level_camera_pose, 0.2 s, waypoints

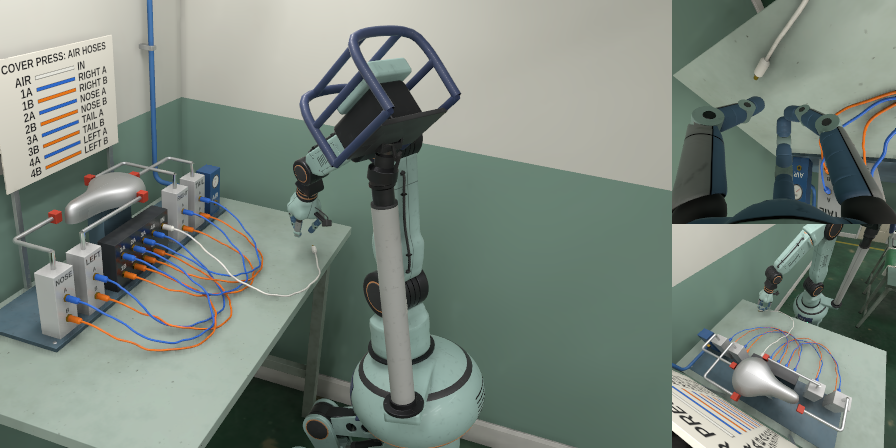R -24 834 1629, -8 92 38, -96 4 -29, 18, tips 0 -34 146, 8 4 147, -7 4 147. Base. Camera 919, 4 44 90, 100 -10 0
R494709657492592538404504471018t500500500i500500500m500500500 B500500500

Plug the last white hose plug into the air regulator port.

R500714659497593538402505480017t500499500
